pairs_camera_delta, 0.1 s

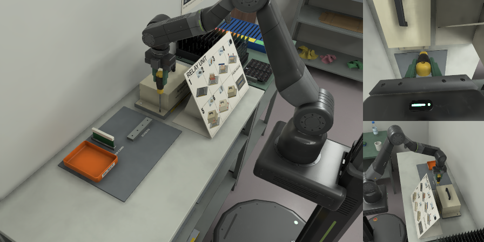R -85 -163 1267, -5 74 67, 88 36 -33, 31. Base. Camera 934, 5 -74 -68

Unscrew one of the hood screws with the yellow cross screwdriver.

position x=+0 y=+1 z=+1 rotation rx=+0.0 ry=+0.1 rz=-0.1 grip=-9 | base forward=+0 left=+0 turn_left=+0.0
